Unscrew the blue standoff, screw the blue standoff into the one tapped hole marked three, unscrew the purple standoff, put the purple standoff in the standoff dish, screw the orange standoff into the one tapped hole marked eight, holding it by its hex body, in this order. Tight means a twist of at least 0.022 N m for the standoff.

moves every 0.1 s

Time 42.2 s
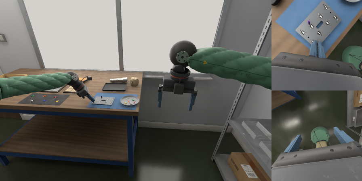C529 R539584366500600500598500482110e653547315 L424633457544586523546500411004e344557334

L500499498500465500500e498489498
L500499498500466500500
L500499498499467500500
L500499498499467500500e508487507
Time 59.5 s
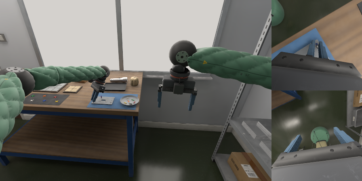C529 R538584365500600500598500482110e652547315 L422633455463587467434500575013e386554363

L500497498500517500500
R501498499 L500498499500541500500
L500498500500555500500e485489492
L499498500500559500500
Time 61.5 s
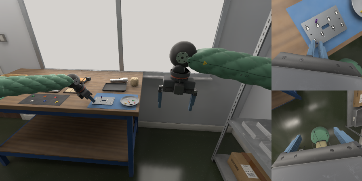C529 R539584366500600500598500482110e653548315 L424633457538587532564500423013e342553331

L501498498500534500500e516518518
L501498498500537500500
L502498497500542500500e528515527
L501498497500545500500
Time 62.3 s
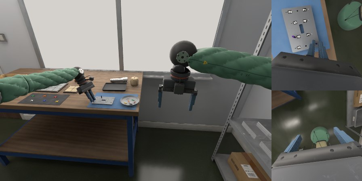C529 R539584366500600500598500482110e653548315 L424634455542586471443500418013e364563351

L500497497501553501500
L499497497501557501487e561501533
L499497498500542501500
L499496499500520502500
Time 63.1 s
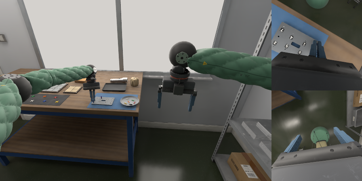C529 R539585365500600500598500481110e653548315 L423634455510587451402500480004e382560361

R502499499 L501498499500482500500
L502498499501459500500e481510491
L500498499501445500500e465506481
R499498498 L499499499500442500500
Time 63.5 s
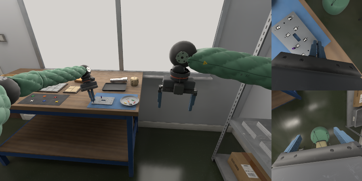C529 R539584365500600500598500482110e652548314 L423633455527587459416500445004e371560355

L500499499500441500500e457501472
L501499499500443500500
R502499499 L501499499499448500500e469497475
L501499500500452500500
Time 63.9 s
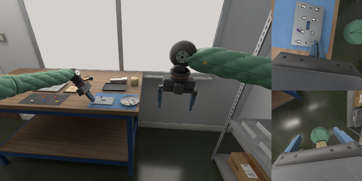C529 R539584366500600500598500482110e653548315 L424633456550587497494500400004e351558341

L500499500500455500500e482490483
L500499499500460500500
L500499498500464500500
L500499498500466500500e499486498
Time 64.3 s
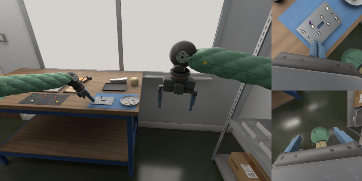C529 R539584366500600500598500482110e653548315 L424633457544586524547501412004e343553333

L500499498499467500500
L500499499499467500500
L500499499500468500500
L500499498500468500500e509501510
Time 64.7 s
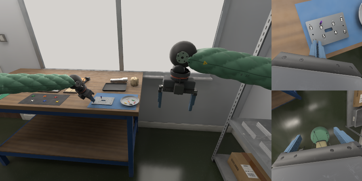C529 R539584366500600500598500482110e653548315 L423633457525586543586500449004e343546332

L500499498500467500500e509509511
L500499498500465500500
L501499498500465500500
L502499498500463500500e525496523
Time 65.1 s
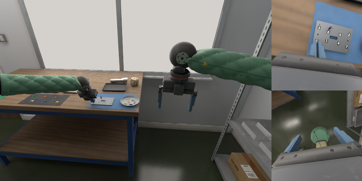C529 R539585366500600500598500482110e653548315 L423634457504586550600500490004e346547335

L501499499500457500500
L501499499500452500500e538499533
L501499499500447499500e544500536
R500499499 L501499498500443500500
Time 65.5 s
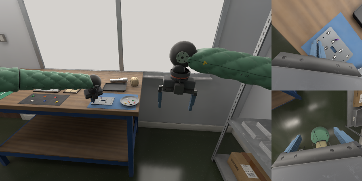C529 R539584366500600500598500482110e653548315 L422633457473587542585500553004e358544346

L501499497500442500500e552508537
L501498497501441500500
L501498498501441500500e549516530
L502498497500440500500
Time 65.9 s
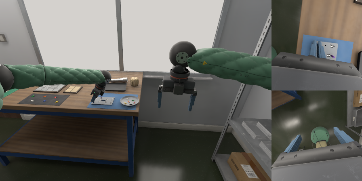C529 R539584366500600500598500482110e652548315 L422633456450587502504500600004e375547357

L502498497501441500500e543523524
L502498497500444500500
L502498498500463500500
hold
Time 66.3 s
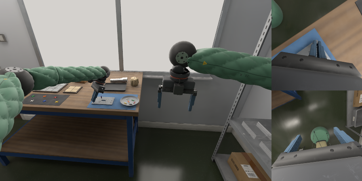C529 R539584365500600500598500482110e652548315 L422633455462587467435501576004e386554363

hold
hold
L501498498500500500500
L501498499500500500510
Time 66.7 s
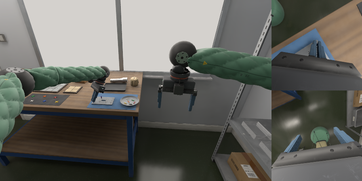C529 R539584365500600500598500482110e652548315 L422633455463587467434500575004e386555363

L501498499500500500509
hold
hold
L500498498500503500500
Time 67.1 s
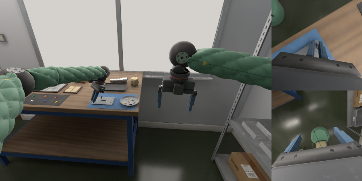C529 R539584365500600500598500482110e652548315 L422633455463587466434500575013e386555363

L500498499500522500500e505497502
L500498499500544500500
L500497499500556500500e484485491
L499498500500559500500
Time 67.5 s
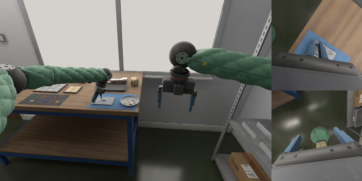C529 R539585365500600500598500482110e652548315 L422634455451587491482501598013e379549359

L500497501500558500500e473490484
L501499500500558500500
L501499500500560499500e463498476
L501499500500558499500
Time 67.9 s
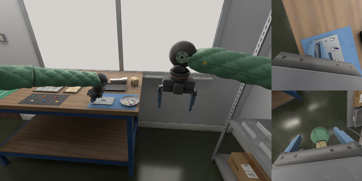C529 R539584366500600500598500482110e652548315 L422633456461587532564501577013e363544349

L501497500500554500500e466506475
L501499499500552500500
L502499499500547499500e478504481
L501499499500540499500e487501488
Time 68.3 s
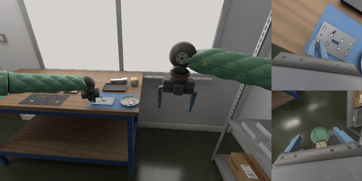C529 R539585366500600500598500482110e653548315 L423634456494587550599501511013e348546337

L501497500500537499500
L501498499500535499500e494506495
L500499499500533500500
L502497499500532500500
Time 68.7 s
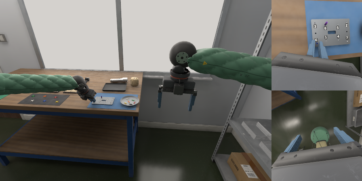C529 R539584366500600500598500482110e653548315 L424633457520587546592500460013e343547332

L501498498500532500500
L501498498500532500500
L501498498500534500500
L502499498500534500500
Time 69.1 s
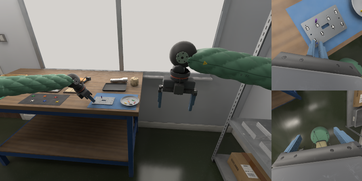C529 R539584366500600500598500482110e653548315 L424633456538587532563500422013e342553331

L502499498500535499500
L502498498500538500500
L501498498500542500500e529514529
L501498498500546500500
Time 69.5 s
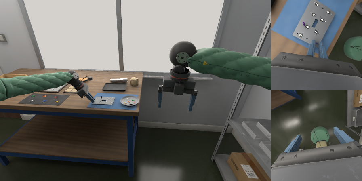C529 R539584366500600500598500482110e653548315 L424633456549587510521500402013e348559337

L501497497500550500500
L501498497500552500500e553512541
L501498497500556500500
L500497497501558501500e565505543
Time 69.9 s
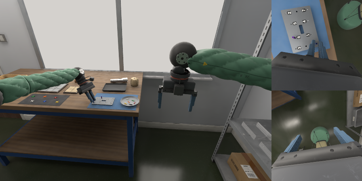C529 R539585366500600500598500482110e653548315 L424634455541586470441501419013e365564351

L500498497500560501500
L499496498500553501487e557501529
L499497498500532501500
hold
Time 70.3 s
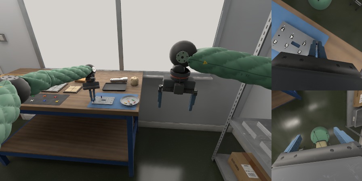C529 R539584365500600500598500481110e652547314 L423633455512586451402501478005e381561361

hold
L501498499501495501500
R501499499 L502498499501474501500
L502498499500452501500e476510487
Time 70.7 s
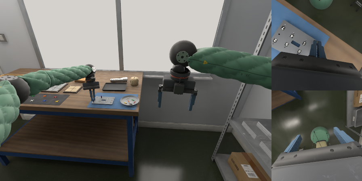C529 R539584365500600500598500481110e652547315 L424633455517587453406500465004e378562359

L500498499500442500500e463505479
L500498499500442500500
L500498499500442500500e458502471
L501498500500444500500
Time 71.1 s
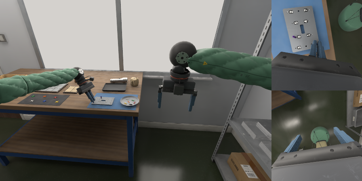C529 R539584365500600500598500482110e653548315 L424633455547587482464500407004e358562346

L501498500500450500500e470495475
R502499499 L501499500500454500500
L500499500500457500500
L500498499500461500500e491488491
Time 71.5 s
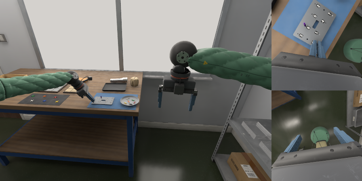C529 R539584366500600500598500482110e653548315 L424633456549586513525500403004e344558334

L500499499500464500500
L500499499500465501500
L500498499500467501500
R500499499 L500499498499467500500e507486506
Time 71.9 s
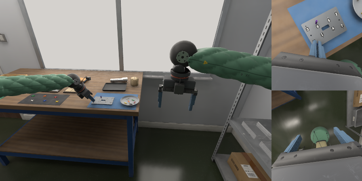C529 R539584366500600500598500482110e653548315 L424633457533587538575501434004e341551331

L500499498500467500500
L501499498500468500500e510497510
L501499499500466500500
L501499499500464500500
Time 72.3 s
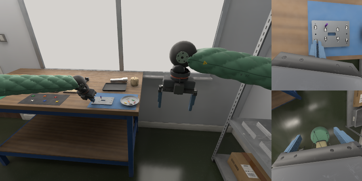C529 R539584366500600500598500482110e653548315 L423633457511586549597500477004e343548333

L501499499500464500500e522498522
L501499499500461500500
L501498499500455499500e534496530
L501498498500449500500
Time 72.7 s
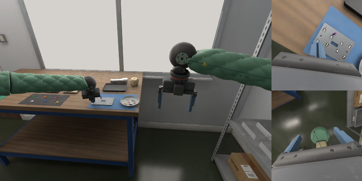C529 R539585366500600500598500482110e653548315 L423634457482587547594500535004e352546341

L501498498500445500500e548502538
L501498498500441500500
L501498498501441500500e552510536
L501498497500440500500e552513533
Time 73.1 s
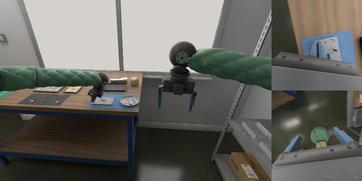C529 R539585366500600500598500482110e652548315 L422633456453587518536500593004e369547353

L502498497500442500500
L502498497500441500500e545520524
L502498497500441500500
L502498498500453500500
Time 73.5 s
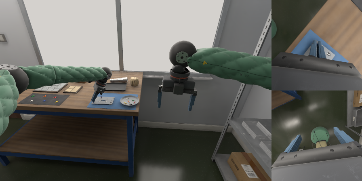C529 R539584365500600500598500481110e652548315 L422633455454587481462500592004e383552362

L502498498500474500500
hold
hold
hold
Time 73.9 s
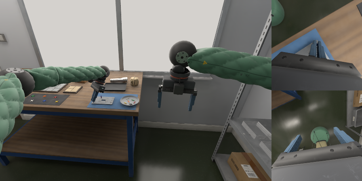C529 R539584365500600500598500482110e652548315 L422633455463587466433500575004e386555363

L501498499500500500510
L501498499500500500509
hold
hold
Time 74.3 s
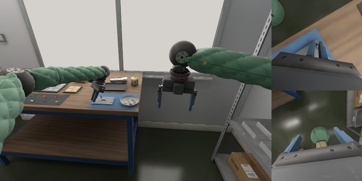C529 R538584365500600500598500482110e652548315 L422633455463586466433500575013e386555363

L500498498500511500500e509500504
L500498499500534500500
L500497500501552500500e488487494
L499497499500558500500
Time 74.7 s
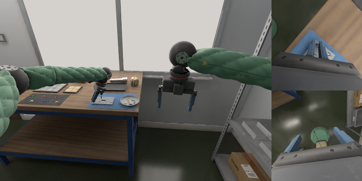C529 R538584365500600500598500482110e652548315 L422634455452587485471500596013e381550360

L500497500500559500500e473491485
L501499501500559500500
L501499501500558500500e467497479
L501499500499559500500
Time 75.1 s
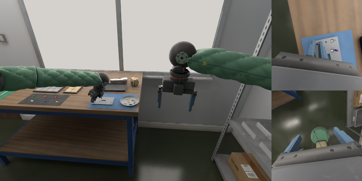C529 R539584365500600500598500482110e652548315 L422633456458586528555500583013e365546350

L502497499499556499500e465501474
L501498499500553499500
L502498499500550499500e473508478
R501499499 L501499499500543499500e483502485
